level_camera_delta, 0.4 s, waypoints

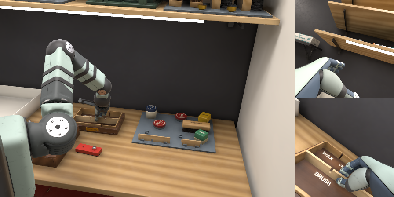R -210 662 1140, -28 96 9, 18 -4 98, 1, tips 13 31 104, 20 44 106, 5 45 105, -9 36 47. L -753 309 936, 81 14 57, 47 41 -78, 81, tips 13 10 103, 18 -89 104, 3 -89 105, -11 -90 102. Base. Camera 1496, 2 43 90, 100 -4 0

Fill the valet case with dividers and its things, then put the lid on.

R499506500500500500499t501507498i499496499m499496498r500500500 L500500500500500500500 B500500500
